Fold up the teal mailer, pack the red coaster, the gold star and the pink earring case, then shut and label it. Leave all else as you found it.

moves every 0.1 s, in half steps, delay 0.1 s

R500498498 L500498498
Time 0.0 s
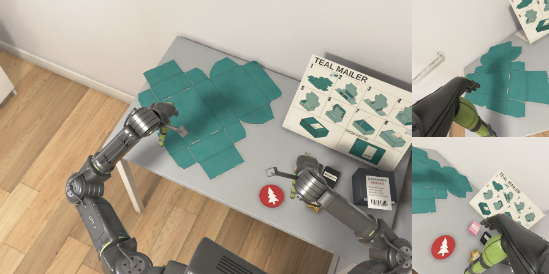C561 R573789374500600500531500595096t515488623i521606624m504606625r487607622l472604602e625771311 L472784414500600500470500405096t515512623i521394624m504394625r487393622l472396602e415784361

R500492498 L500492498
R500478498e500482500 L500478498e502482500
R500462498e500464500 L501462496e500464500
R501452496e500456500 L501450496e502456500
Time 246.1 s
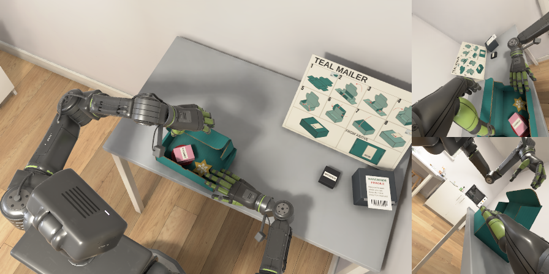C561 R521832376449578537429438534028t555604575i526640601m505654602r483645597l462615594e540808284 L492764400504597526401507487080t515499625i521407626m504402625r487402622l472403606e408756413

R570474483489508493500l501494504 L512498503501496467500t499489500i500511500m500512500r500512500l500510502
R567478511486512489500l500500499 L510498502501496467500t500495500i500512500m500512500r500512500l500511501e475532500
R553484537481516483500l498510492 L509498504501494467500t500495500m500512500r500511500l500505500e473534500
R539490554478518481500l498512490 L509498506501496467500t500497500m500505500r500505500l500505500
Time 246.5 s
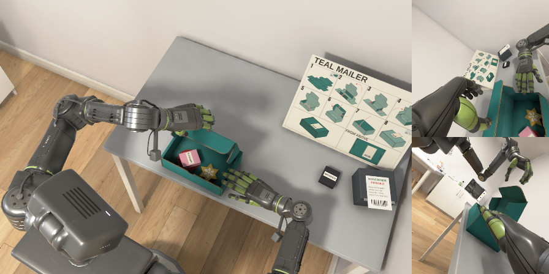C561 R536828375456584533428445544028t555604575i526640601m505654602r483645597l463608598e546802283 L496763401526593527406531484055t515488625i521420626m504416625r487417621l472417609e402763414

R533492561480520481500l498509492 L509498504501496467500m500504500r500504500
R536492559480520481500l498507493 L510500502501496469500t500497500m500502500
R536492559480520479500 L510498502501496469500t500499500i500502500m500501500
R536492559480520479500m499500500e509464559 L510498502501496467500t501492499i500505500m500503500
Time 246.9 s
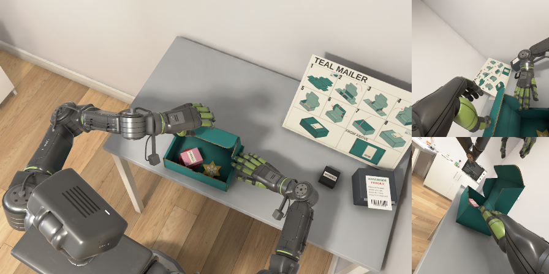C561 R545827388473593523430464562028t555604575i526641601m505653602r483645597l460621587e549797294 L500763402546584529417552482048t515485625i521422625m504422625r487422622l472420609e398772412

R533494561480520479500l500501499 L509500504501496467500t500499500i499500500m500501500
R530498558480520479500i500502497 L511500505501494467500i500498500
R503520548483516484500i500502497m498499501 L513500505501494467500i500497500m500499500
R476542533487512487500m496497503 L514502503501496467500
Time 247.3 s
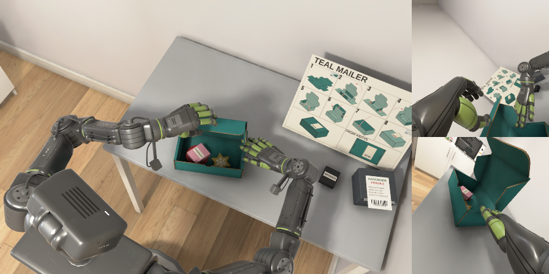C561 R552826400488599512436483575031t555604575i527643598m507656599r483645597l460623585e549789308 L503763403564570532433571479045t515483625i521423625m504423625r487422622l472420609e395784409

R461546510i499500498m496496505 L514504503501496467500
R460542489i499497502m496496505 L513510505502496472500
R471536483i499497502m497495507r504501499 L507522504503496480500
R480530487i500496502m498493509r506502499 L502530502500498492500
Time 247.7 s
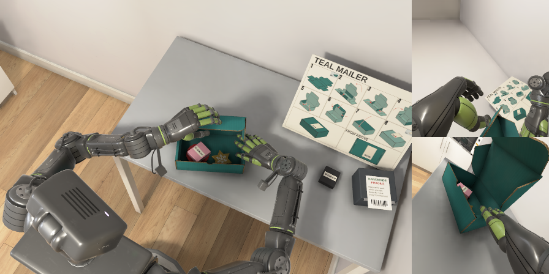C561 R546829403491599513440484578034t555604575i526645595m503660592r476643598l460623585e548791309 L507764404577554535450584479046t515484625i521423625m504423625r487422622l472420609e395798401

R490528490i500496502m499491512 L502524500493500511500
Ri501498500m499490513r507502499 L502516498488500526500
Ri501501499m499488516r508502499 L502512498485500531500e516444537
Rt501500500i500500501m499487517r509501499 L502512498484500533500
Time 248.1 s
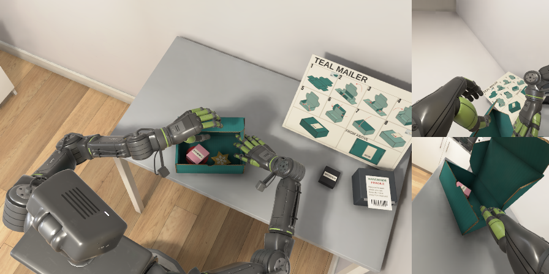C561 R546830403491599513440484579033t555604574i526642597m503661591r475644598l460623585e548792308 L507770404570563532442577474046t515484625i521423625m504423625r487422622l472420609e396799401

Ri500499502m499486518r510502498 L502510498486500534500
Ri500500501m500485519r511502497 L503510497486500534500
Rt499500500m499484519r512503496 L503510497484500533500
Rt501500500i500502499m499483520r512503495 L503510497484500533500
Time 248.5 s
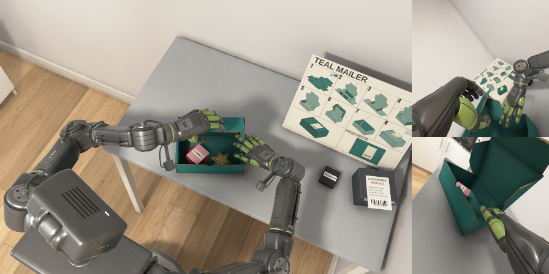C561 R546830403491599514440484579033t556604574i527642598m505660592r476643600l460623585e548792308 L508773403552582524425557466046t515484625i521423625m504423625r487422622l472420609e402787406

Rt500499500i500501499m498482521r513504495 L505512497486500534500
Rt500500501m498481521r514504494 L505512497487502532500
Rt499500500m498480521r514504493 L504512499487500532500
Rm497480522r515504492 L502512498486500534500
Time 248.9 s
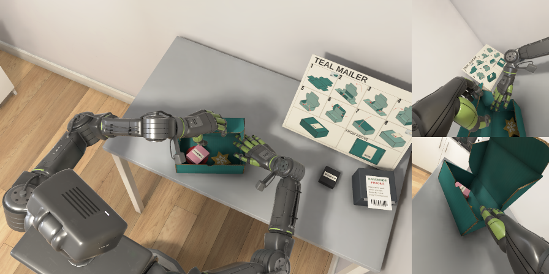C561 R546830404491599514441484579033t556603575i527643597m506659594r477642601l460623585e548792308 L508777402530595513414532461046t515484625i521423625m504423625r487422622l472420609e410779408

Rm496479522r516504492 L505512497484500533500
Rm496479522r516502494 L503516497487500530500
Rm495477523r517504494 L494520490496500509500
Rm495476524r517506493 L488524483505500487500
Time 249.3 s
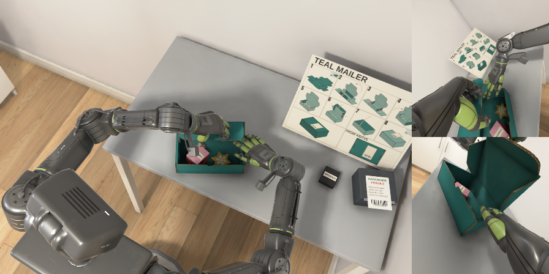C561 R546829404491599514441483579032t555604574i527643597m507658596r478641598l460623585e548792308 L509780401507600504409508459046t515484625i521423625m504422625r487422622l472420609e418771407

Rm494475524r518508492 L482524479510500476500
Rm493474524r518506493 L480524481513500470500m500501500
Rm492473525r519506493 L482530481514500466500
Rr520505493 L483534484514500466500e441560489
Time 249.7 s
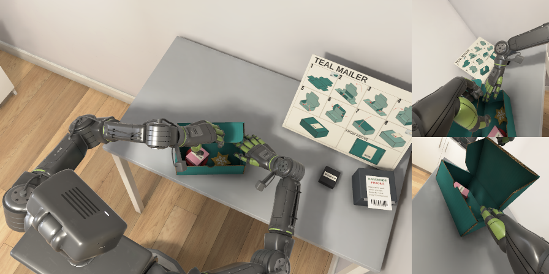C561 R546829404491599514441483579031t555604574i527643597m508656598r480641599l460623585e548792308 L506786397526596512413529461046t515484625i521423625m504422625r487422622l472420609e410781407

Rr520506493 L485542486513500470500e440562482
Rm491473524r521506493 L486550489510500474500e444564475
Rm490473524r521507492 L492556492506500481500e455556473
Rr522505493 L497554497505500489500
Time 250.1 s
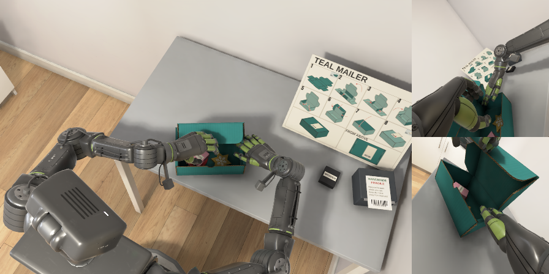C561 R546829404491599515441483579031t555604574i527643597m508656599r480641601l460623585e548792308 L504795394546587520421550465046t515484625i521423625m504423625r487421621l473420609e398794403

Rm489473523r522506491 L498534502
Rr523507489
Rm488472523r523508488 Ll499502501
Rr524508488 Ll499503501
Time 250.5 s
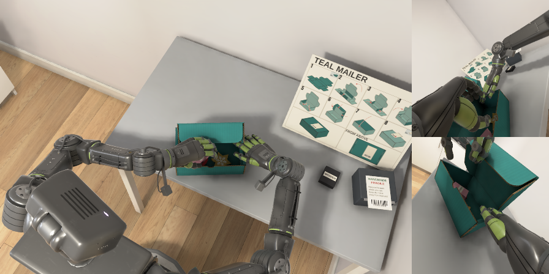C561 R545829404491599515441483579030t555604574i527643597m508654600r480640602l460623585e548792308 L503801394549585522423553466046t515484625i521423625m504423625r487422622l473418609e394800400

R495532487m487473522r525509487 L500502500l498503501
R496526491489494495500m486474522r525509486 L495502487l498503500
R497518493491496496500r526510484 L490500471l498503500
R497518493490496498500m485474521r526510484 L481496465
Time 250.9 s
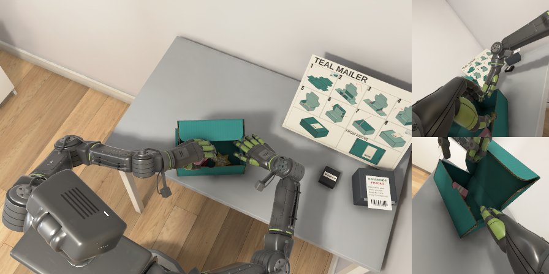C561 R545829404491598515441483579030t555604574i527643597m507654601r481640603l460623585e548792308 L502801392548585522422553465046t515484625i521423625m504423625r487422622l472421610e394800400

R498518491r525510483 L472494463l500499500
Rm484475519r524509483 L454492467
R497516493493496496500r522509483 L436490475e454500502
R497508495497498497500m484478516r520509483 L427486489l501499500e439488508
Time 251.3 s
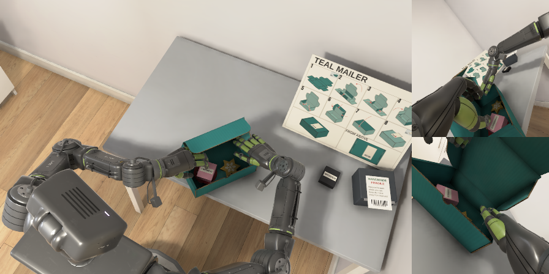C561 R546828404491598515441483579028t555604574i527643597m507649606r486645597l460623585e548792308 L495800385548585522423553465046t515484625i521423625m504423625r487422622l472421609e391803398

R499498496498500500500m483481515 L424480507497500503500
R504490484m483482514r519508485 L430472535497502505500
R509480469m482481513r518508485 L439464560496504507500
R509474459m482482512r518508485 L438458566496504507500l499502500
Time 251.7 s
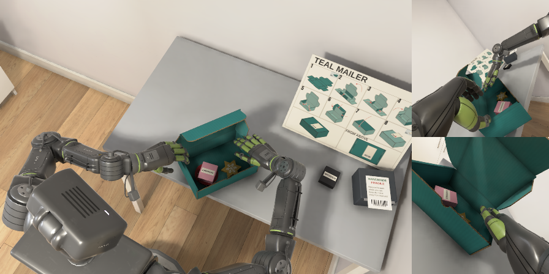C561 R546827402491599515442483579026t555604574i527643597m507646610r485646597l460623585e548792307 L479795389546586520421550466046t515484625i521423625m504423625r487422622l473419609e376798401

R510470457m483487507r517505488 L433456561499504506500
R507464450m492497500r492496508 L428454553499502506500
R501458443498502500500m500507495r488492513 L430454554497502505500l499500500
R487460448494510501500m506514491r486492513 L450460565497502503500l500499500
